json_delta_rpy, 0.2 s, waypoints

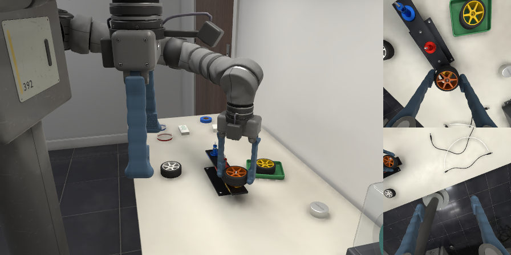R 399 -270 299, 0 0 -100, 7 -100 0, 124. L 567 20 76, 0 0 -100, 92 -40 0, 63. Camera 486 -660 491, -5 92 -39, 100 5 0

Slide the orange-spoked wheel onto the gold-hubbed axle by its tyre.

{"right": {"position": {"x": -0.2, "y": -0.2, "z": 0.0}}, "left": {"position": {"x": 0.0, "y": 0.0, "z": -0.3}, "rotation": {"roll": 0.1, "pitch": 0.1, "yaw": 0.0}, "grip": 0.64}}
